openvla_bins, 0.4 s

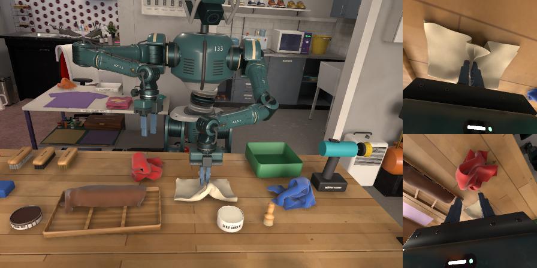R -192 -9 1010, -5 96 26, 47 -21 86, 39. L 11 170 982, -5 95 32, 99 1 12, 6. Base. Camera 604, 6 -90 -43

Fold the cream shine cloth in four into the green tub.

128 128 128 128 128 128 90 131 101 117 128 128 128 13 128 128 128
